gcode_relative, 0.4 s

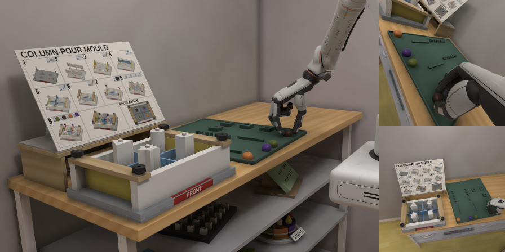R 530 -356 33, 0 0 -100, 87 49 0, 23, tips 21 42 177, 34 88 178, 9 85 178, -14 57 94, -30 55 85. Base. Camera -125 1073 426, 60 -77 -23, -79 -61 -4

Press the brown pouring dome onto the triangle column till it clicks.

G91 G1 X0.0 Y0.0 Z0.0 A0.0 B0.0 C0.0 S5.5
M100 (thumb) 1.0 15.5 -3.7
M100 (index) -0.8 -9.2 -0.9
M100 (middle) 0.0 -3.3 -1.6
M100 (ring) 0.1 0.0 -4.1
M100 (little) 1.2 0.0 -4.4
